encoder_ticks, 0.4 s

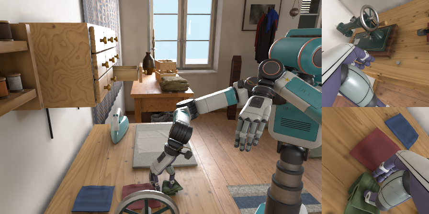R joints 67 51 -60 92 48 -88 71, 610 -322 24, -18 13 -98, 79 -58 -22, 31, tips 17 32 123, 21 80 124, 4 76 125, -12 85 121, -27 86 105. L joints 92 10 -61 107 51 -116 77, 514 -78 265, 0 0 -100, -100 0 0, 93, tips 15 10 122, 21 -103 119, 4 -105 123, -13 -106 119, -28 -102 98. Torso joints 289. Camera 1149 123 570, -72 -62 -31, -65 76 0
2815,2631,1361,3097,2594,1052,2853,31,17,32,123,21,80,124,4,76,125,-12,85,121,-27,86,105,3096,2158,1357,3263,2624,728,2919,93,15,10,122,21,-103,119,4,-105,123,-13,-106,119,-28,-102,98,289

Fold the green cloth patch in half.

2814,2630,1361,3095,2595,1052,2852,44,18,34,122,21,95,122,4,91,124,-12,94,120,-28,91,103,3096,2157,1357,3262,2624,728,2919,93,15,10,122,21,-103,119,4,-105,123,-13,-106,119,-28,-102,98,289
